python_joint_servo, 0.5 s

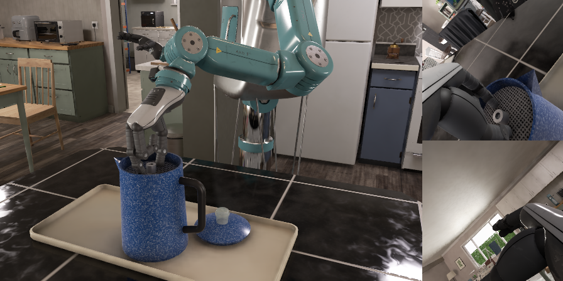R joints -23 26 4 116 40 19 62, 421 -305 308, 77 62 14, 54 -76 35, 96, tips 15 -12 123, 21 106 124, 4 106 125. L joints 1 47 16 95 22 -76 34, 402 599 174, -4 6 -100, -72 -69 -1, 18, tips 15 -24 125, 15 -71 126, 6 -43 71. Torso joints 530. Base. Camera 427 1252 448, -19 -92 -34, -98 20 0
right.servo_j([-0.408, 0.445, 0.075, 2.021, 0.701, 0.326, 1.077])
right.gripper.move(0.096)
right.move_thumb(0.015, -0.012, 0.123)
right.move_index(0.021, 0.106, 0.124)
right.move_middle(0.004, 0.106, 0.125)
left.servo_j([0.024, 0.826, 0.284, 1.650, 0.390, -1.331, 0.601])
left.gripper.move(0.018)
left.move_thumb(0.015, -0.024, 0.125)
left.move_index(0.015, -0.071, 0.126)
left.move_middle(0.006, -0.043, 0.071)
torso.move(0.530)
base.move(0.000, 0.000, 0.000)

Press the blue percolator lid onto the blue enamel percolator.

right.servo_j([-0.410, 0.445, 0.075, 2.023, 0.701, 0.327, 1.076])
left.servo_j([-0.050, 0.833, 0.399, 1.743, 0.443, -1.376, 0.607])
left.move_thumb(0.015, -0.023, 0.125)
left.move_index(0.015, -0.070, 0.125)
left.move_middle(0.006, -0.043, 0.074)
